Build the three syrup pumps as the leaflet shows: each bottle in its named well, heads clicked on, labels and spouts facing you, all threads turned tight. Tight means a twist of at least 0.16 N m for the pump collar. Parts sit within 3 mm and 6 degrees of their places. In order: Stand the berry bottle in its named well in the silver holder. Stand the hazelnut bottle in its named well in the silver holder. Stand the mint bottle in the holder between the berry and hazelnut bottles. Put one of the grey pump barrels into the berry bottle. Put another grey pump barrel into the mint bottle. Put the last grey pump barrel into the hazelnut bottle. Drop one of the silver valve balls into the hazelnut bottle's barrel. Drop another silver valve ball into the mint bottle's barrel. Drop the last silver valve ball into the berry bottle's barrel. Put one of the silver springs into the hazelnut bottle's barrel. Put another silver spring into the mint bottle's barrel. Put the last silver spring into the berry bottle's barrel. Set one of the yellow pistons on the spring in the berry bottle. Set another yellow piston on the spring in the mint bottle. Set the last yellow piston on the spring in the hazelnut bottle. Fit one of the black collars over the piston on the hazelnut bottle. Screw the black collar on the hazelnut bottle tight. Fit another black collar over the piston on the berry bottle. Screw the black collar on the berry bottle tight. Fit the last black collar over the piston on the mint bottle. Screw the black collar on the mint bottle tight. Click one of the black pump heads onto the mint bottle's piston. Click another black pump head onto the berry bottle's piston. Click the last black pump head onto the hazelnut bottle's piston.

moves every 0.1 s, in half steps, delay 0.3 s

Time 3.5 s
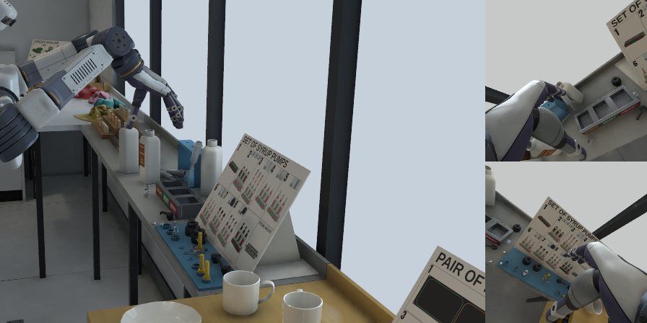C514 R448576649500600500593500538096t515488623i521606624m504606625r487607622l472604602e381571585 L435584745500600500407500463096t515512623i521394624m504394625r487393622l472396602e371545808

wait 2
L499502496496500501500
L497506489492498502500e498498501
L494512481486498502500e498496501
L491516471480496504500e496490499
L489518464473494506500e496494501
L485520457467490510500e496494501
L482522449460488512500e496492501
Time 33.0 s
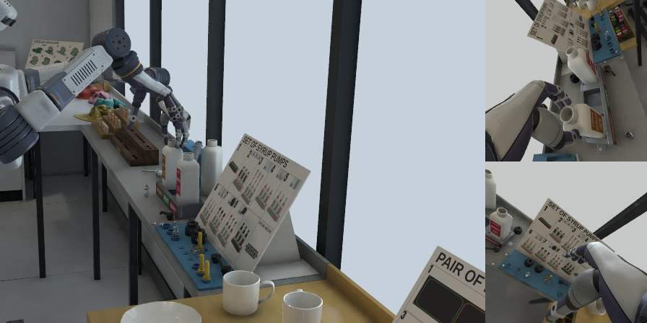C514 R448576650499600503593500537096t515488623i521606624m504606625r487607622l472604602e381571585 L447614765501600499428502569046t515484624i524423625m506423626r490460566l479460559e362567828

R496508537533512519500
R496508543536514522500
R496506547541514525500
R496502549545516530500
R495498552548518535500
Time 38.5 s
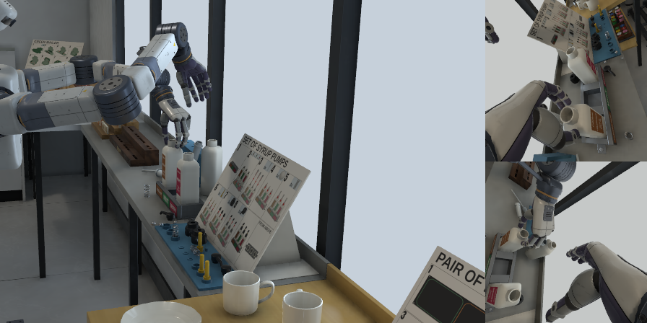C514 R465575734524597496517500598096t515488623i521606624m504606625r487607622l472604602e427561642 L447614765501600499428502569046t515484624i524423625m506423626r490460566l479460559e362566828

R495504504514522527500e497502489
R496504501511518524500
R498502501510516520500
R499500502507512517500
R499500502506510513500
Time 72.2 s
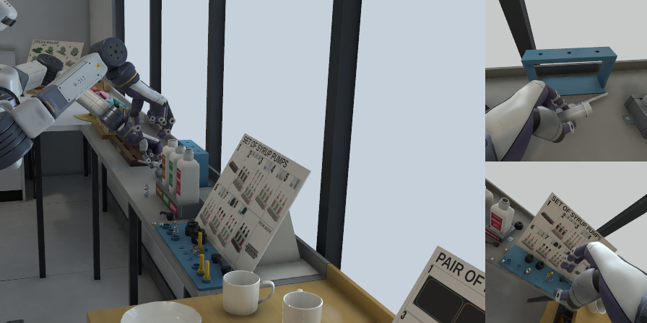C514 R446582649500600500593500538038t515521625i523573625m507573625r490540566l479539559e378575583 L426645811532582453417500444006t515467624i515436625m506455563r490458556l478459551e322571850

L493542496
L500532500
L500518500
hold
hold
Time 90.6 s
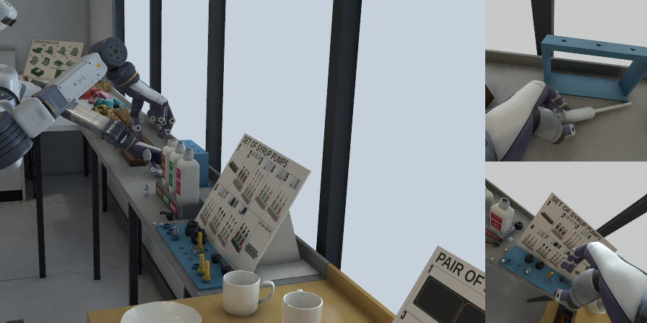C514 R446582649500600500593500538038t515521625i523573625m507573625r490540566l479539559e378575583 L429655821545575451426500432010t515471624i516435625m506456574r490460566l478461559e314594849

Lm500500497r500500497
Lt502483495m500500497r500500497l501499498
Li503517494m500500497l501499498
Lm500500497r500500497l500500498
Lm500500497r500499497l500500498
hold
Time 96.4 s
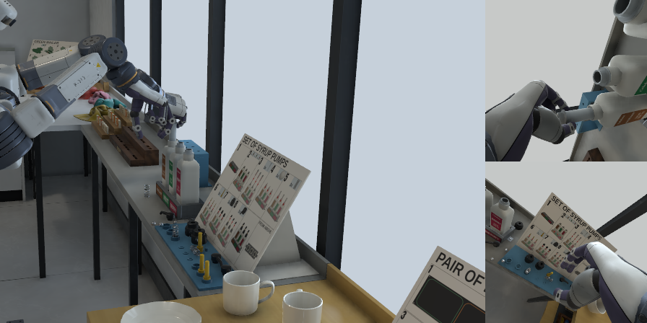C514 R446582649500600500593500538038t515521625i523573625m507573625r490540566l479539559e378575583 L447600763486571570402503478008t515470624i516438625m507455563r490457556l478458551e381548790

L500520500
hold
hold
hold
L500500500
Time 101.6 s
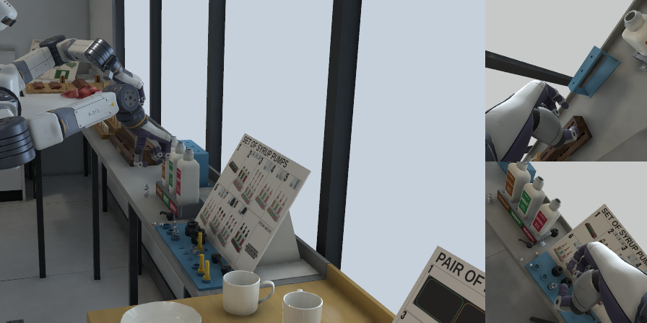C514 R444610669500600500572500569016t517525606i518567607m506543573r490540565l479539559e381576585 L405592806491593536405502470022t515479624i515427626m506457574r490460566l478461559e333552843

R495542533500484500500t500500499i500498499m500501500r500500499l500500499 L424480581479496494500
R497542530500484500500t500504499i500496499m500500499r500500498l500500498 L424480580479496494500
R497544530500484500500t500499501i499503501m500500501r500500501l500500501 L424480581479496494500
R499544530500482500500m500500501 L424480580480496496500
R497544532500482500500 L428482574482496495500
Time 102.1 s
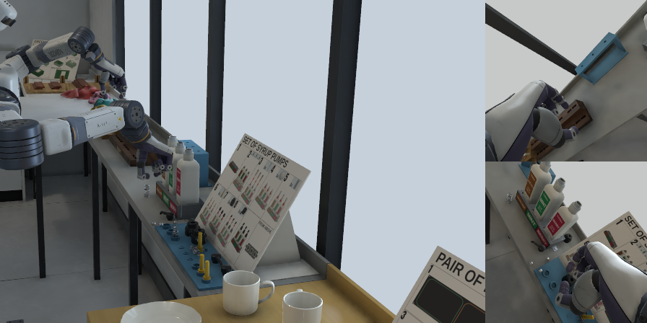C514 R443620676500600500562500578009t517529605i518563606m506543573r490540565l479539559e386577587 L387587824495598520406502467022t515479624i515427626m506457574r490460566l478461559e300564851

R497544532500484500500 L438484565484496496500
R497544532500484500500 L456490547489498497500
R497544530500484500500 L471492530493498498500
R497544530502484499500e527506519 L488496514
R497544530502484499500
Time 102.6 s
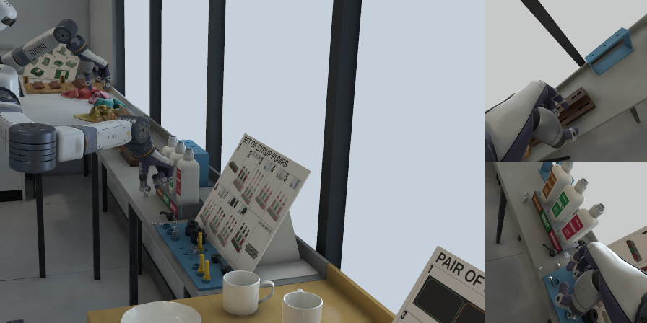C514 R443631684500600500550500586012t517528606i517566607m506544574r490540566l478539560e392580591 L370583842499600504407501463022t515479624i515427626m506457574r490460566l478461559e276574847

R499544532500484500500
R497544530500484500500
R495536526500486500500
R498526520499488498500
R499514511
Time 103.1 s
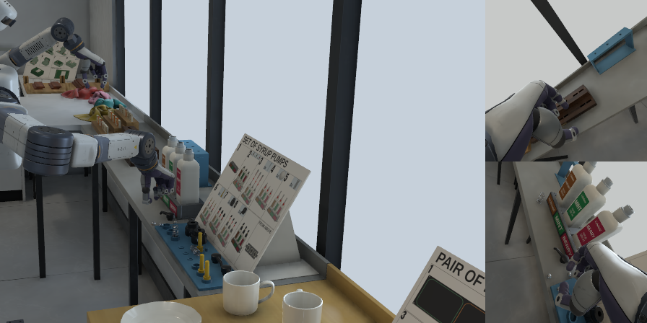C514 R442643692500600500537500593012t517528606i517566607m506544574r490540566l478539560e399582596 L366582846500600501407501463022t515479624i515427626m506457574r490460566l478461559e273576846

hold
L500500500498500501500
hold
hold
R500512500
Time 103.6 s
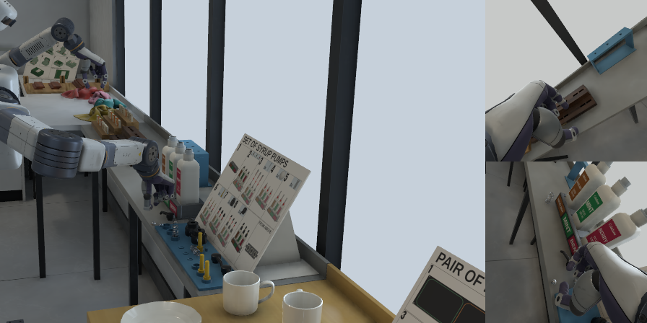C514 R441648696501600500530500595012t517528606i517566607m506544574r490540566l478539560e403584599 L366582846500600501407501463022t515479624i515427626m506457574r490460566l478461559e273576846

R502526501
R502540501501502502500
R502546501
R500546500
R500542500
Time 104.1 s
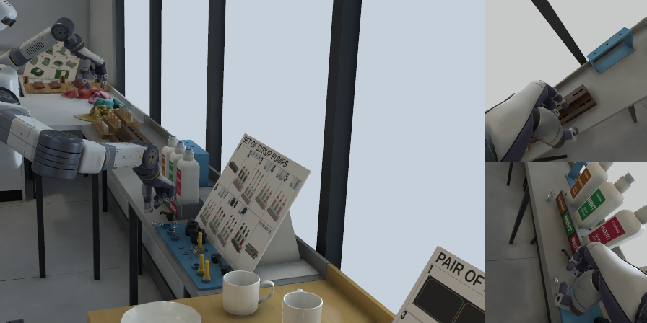C514 R442651696501600500531500595012t517528606i517566607m506544574r490540566l478539560e403585599 L366582846500600500407500463022t515479624i515427626m506457574r490460566l478461559e273576846

R500532500
R500522500
R500512500
hold
Ri500500501
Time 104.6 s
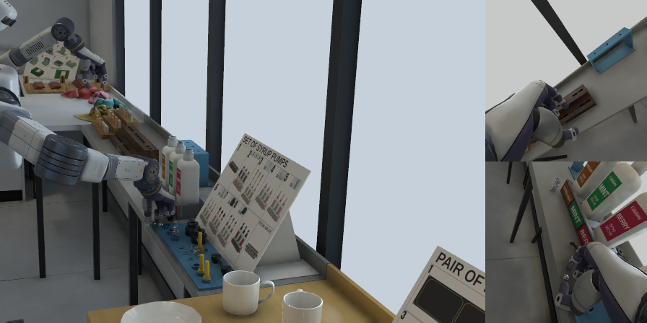C514 R442661696500600500531500595012t517528606i517566607m506544574r490540566l478539560e404588601 L366582846500600500407500463022t515479624i515427626m506457574r490460566l478461559e273576846

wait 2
Rt500505501i500496501
hold
Rt500504500i500495500
Ri500495500
Rt500502500i500495500
Ri500496500
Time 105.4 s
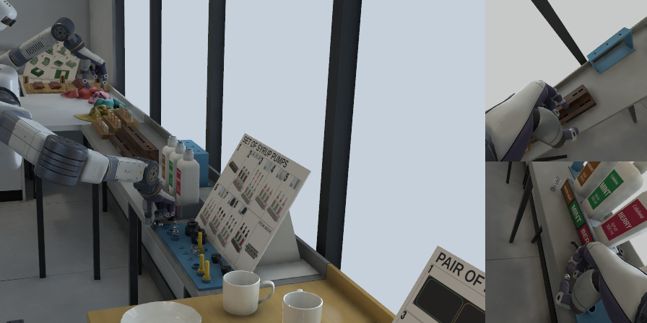C514 R442661696500600500531500595007t517531607i518563608m506544574r490540566l478539560e404589601 L366582846500600500407500463022t515479624i515427626m506457574r490460566l478461559e273576846

Rt500503500i500495500
Rt500500499i500499499l501500499
Rt501499499m500500498r500500498l501500498
Rm500500497
Rt500501499i500498500r500501498l500500498
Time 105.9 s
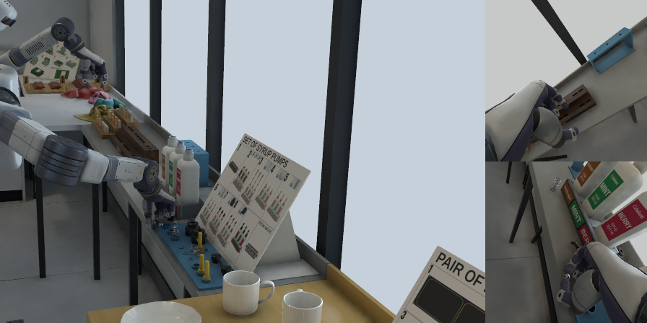C514 R442661696500600500531500595002t517534607i518558608m506544574r490540566l478539560e404589601 L366582846500600500407500463022t515479624i515427626m506457574r490460566l478461559e273576846

hold
Rm500500499r500501499
R499500498t500501500i500499500r500500499
R499486498
R500464500
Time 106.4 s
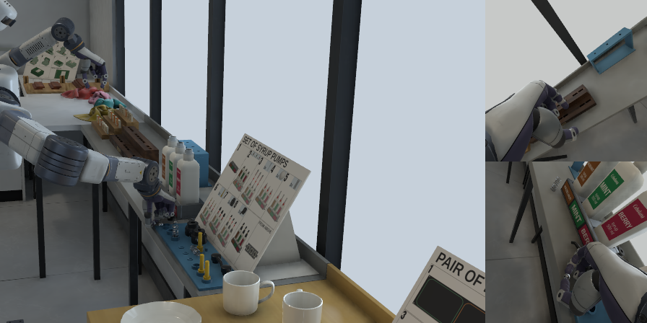C514 R442661696500600500531500595003t518533606i518558607m506544571r490541564l479539557e404589601 L366582846500600500407500463022t515479624i515427626m506457574r490460566l478461559e273576846

R503436510
R501414518
R502400529
R503392537e522470518
R504390541
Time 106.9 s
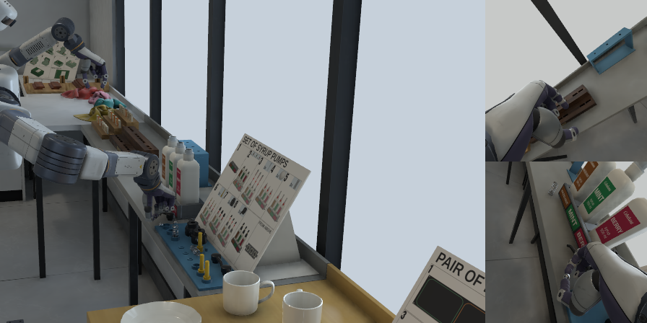C514 R442657696500600500531500595002t517534606i518558608m506544571r490541563l479539557e404587600 L366582846500600500407500463022t515479624i515427626m506457574r490460566l478461559e273576846

R504386541
R503388539
R504390541
R505398551
R506412567e546466561
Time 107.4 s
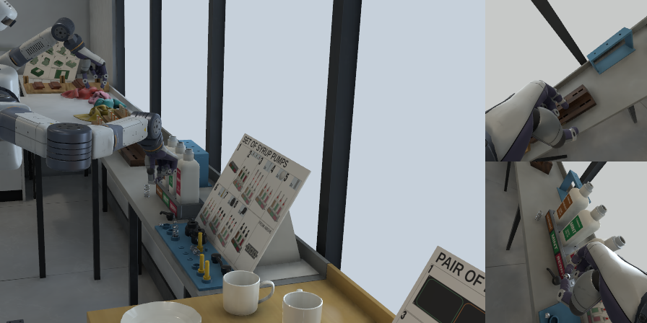C514 R443629705500600500531500595002t517534606i518558608m506544571r490541563l479539557e408581604 L366582846500600500407500463022t515479624i515427626m506457574r490460566l478461559e273576846

R508442589e552466580
R509472606e554476596
R508494615e550488604
R509498620
R509502619
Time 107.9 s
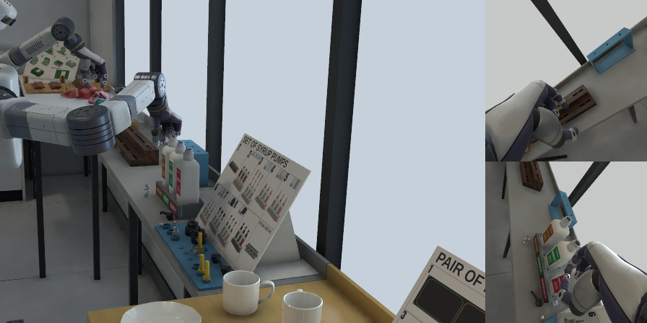C514 R444607717500600500531500595002t517534606i518558608m506544571r490541563l479539557e419573618 L366581845500600500407500463022t515479624i515427626m506457574r490460566l478461559e273575846

R508500617
R508502608
R509502598
R508502573e507490571
R504500549
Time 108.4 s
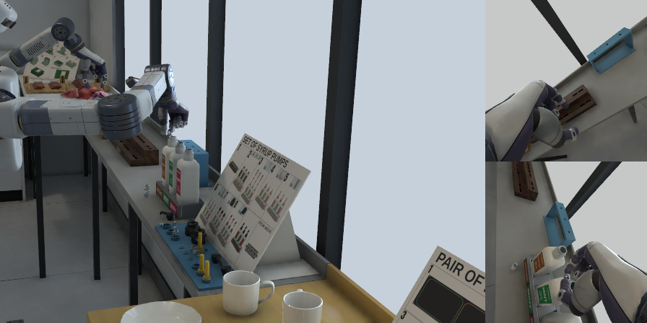C514 R446605746499600500531500595002t517534606i518558608m506544571r490541563l479539557e429571645 L366582846500600500407500463022t515479624i515427626m506457574r490460566l478461559e274577846

R501500523 L499500498
hold
R502500499
hold
hold
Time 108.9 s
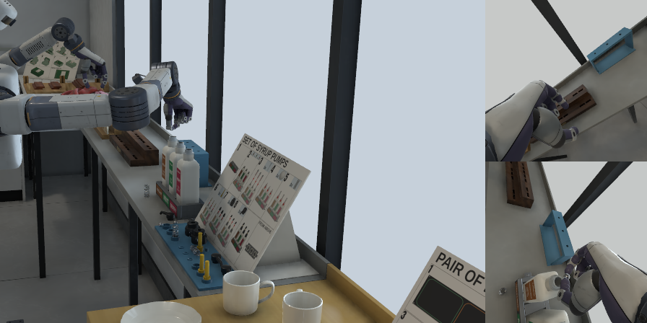C514 R447605765500600500531500595002t517534606i518558608m506544571r490541563l479539557e431569661 L366582846500600500407500463022t515479624i515427626m506457574r490460566l478461559e273575846

R499510496
R498522492
R500528492
R499524496
R499514498
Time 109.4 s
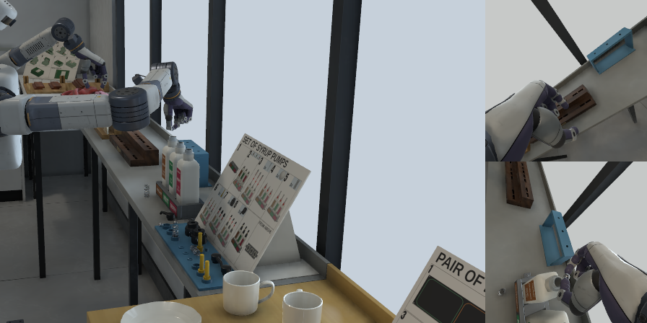C514 R448605765500600500531500595002t517534606i518558608m506544571r490541563l479539557e431570661 L366582846500600500407500463022t515479624i515427626m506457574r490460566l478461559e273575846

R498506501
hold
hold
hold
hold
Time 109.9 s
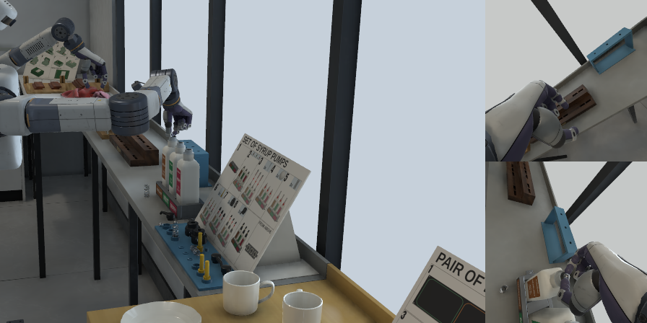C514 R447610764500600500531500595002t517534606i518558608m506544571r490541563l479539557e431572659 L366582846500600500407500463022t515479624i515427626m506457574r490460566l478461559e273575846

Ri500499500
Rt500498500i500502500
Rt500495500i499505500
Rt500493500i499508500m500500501r500500501l500500501
Rt500496500i499506500m500500502r500500502l500500502
Ri500503500m500500502
Rm500500502r500500502
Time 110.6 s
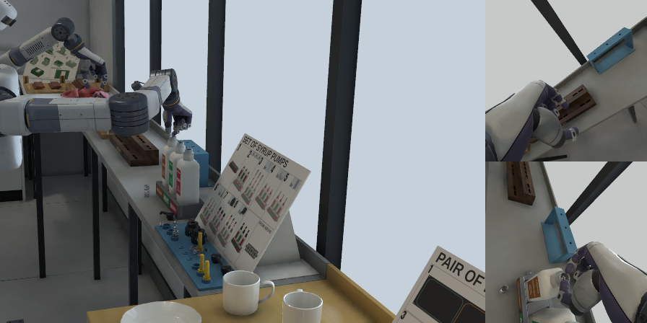C514 R447610764500600500531500595005t517532606i518560608m506544571r490541563l479539557e431572659 L366582846500600500407500463022t515479624i515427626m506457574r490460566l478461559e273575846

Rt500501500m500500502l500500501
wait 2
R500488494
R499478482500502500500
R496480451500506500500
R491492421500512500500
R488500399500514500500
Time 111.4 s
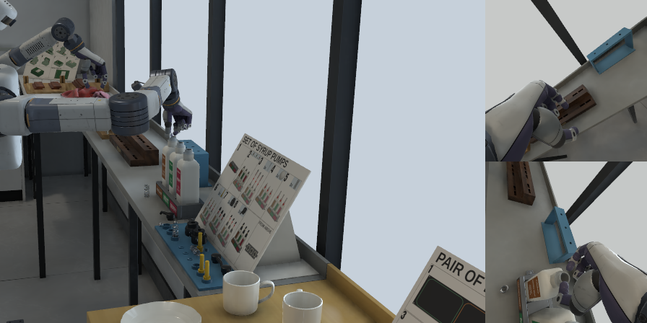C514 R447610764500600500531500595012t517528606i518566608m506544574r490541566l478539559e431572659 L366582846500600500407500463022t515479624i515427626m506457574r490460566l478461559e273576846

R486500391500516500500e477494398
R485500390500516500500
R487500389500518500500
R492500392499522502500
R500500389499528502500
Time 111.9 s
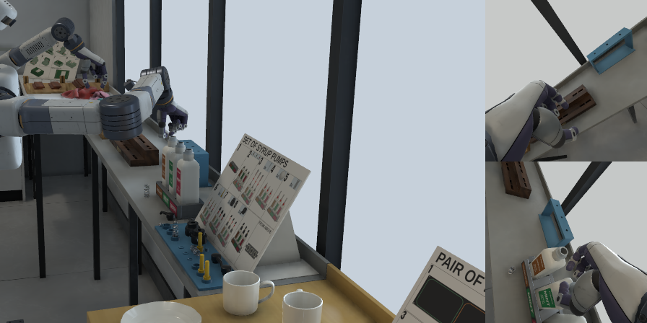C514 R445607748500600501539499592012t517528606i518566608m506544574r490541566l478539559e428571641 L366582846500600500407500463022t515479624i515427626m506457574r490460566l478461559e273576846

R507500391499536502500
R513500392498542501500
R517502390498546501500e443498423
R518506394500546500500
R523534418500542500500
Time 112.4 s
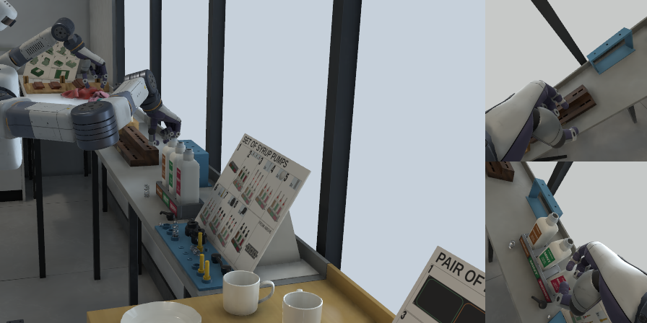C514 R444607718500600501559499581012t517528606i518566608m506544574r490541566l478539559e418572616 L366582846500600500407500463022t515479624i515427626m506457574r490460566l478461559e273576846

R525566444498536501500
R527592479498526501500
R528602502498520501500
R527606515500516500500
R526606515500514500500e525526528
